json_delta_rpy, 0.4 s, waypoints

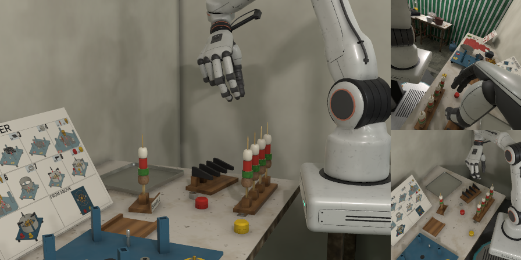R 364 -265 297, -30 9 -95, 26 97 1, 55, tips 21 29 176, 34 105 178, 9 105 178, -14 57 93, -30 55 84. Base. Camera 278 1291 522, 13 -97 -21, -99 -13 0

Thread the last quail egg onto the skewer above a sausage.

{"arm": {"position": {"x": 29.8, "y": -17.2, "z": 12.8}, "rotation": {"roll": 0.0, "pitch": 0.1, "yaw": 0.0}, "grip": 0.44, "thumb": {"thumb_x": 0.1, "thumb_y": -2.6, "thumb_z": 0.0}, "index": {"index_x": 0.0, "index_y": 2.4, "index_z": 0.0}, "middle": {"middle_x": 0.0, "middle_y": 2.4, "middle_z": -0.2}, "ring": {"ring_x": 0.0, "ring_y": 0.1, "ring_z": 0.0}, "little": {"little_x": -0.2, "little_y": 0.5, "little_z": -0.4}}, "base": {"forward": -0.1, "left": 0.1, "turn_left": 0.0}}
